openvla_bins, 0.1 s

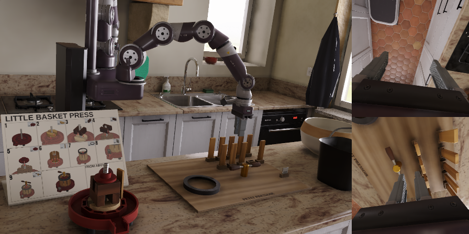R 274 67 1550, -8 97 23, -35 -25 90, 22. L -379 -312 2082, -10 96 26, -50 -27 82, 94. Base. Camera 623, 10 -96 -26

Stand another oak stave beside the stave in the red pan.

138 126 141 130 120 127 59 128 128 128 128 128 128 255 128 128 128
